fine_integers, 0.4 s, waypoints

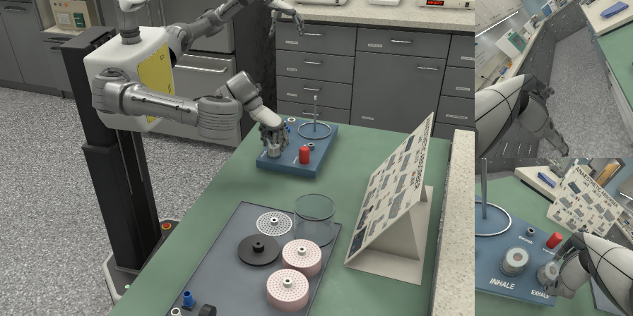R 532 -5 85, 0 0 -100, 95 -30 0, 30, tips 13 19 134, 16 82 136, 7 48 68, -11 47 60. L 443 541 274, -1 -1 -100, -93 -36 1, 104, tips 9 10 133, 25 -112 135, 7 -113 135, -11 -113 131. Base. Camera 888 -1304 954, -29 77 -56, 95 31 -7
53162,-477,8512,-25319,-18554,-16,2971,1345,1925,13389,1622,8186,13562,718,4845,6773,-1071,4690,6028,44342,54054,27409,25846,-17716,-13,10370,877,991,13309,2491,-11246,13485,652,-11257,13531,-1135,-11324,13129,0,0,0

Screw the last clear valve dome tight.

53113,-661,8550,-16645,-26610,12,3263,1345,1725,13389,1622,8386,13562,719,4826,6795,-1070,4698,6029,44322,53942,27478,25855,-17723,-24,10370,877,990,13309,2491,-11246,13485,653,-11256,13531,-1135,-11324,13128,2,-4,-3
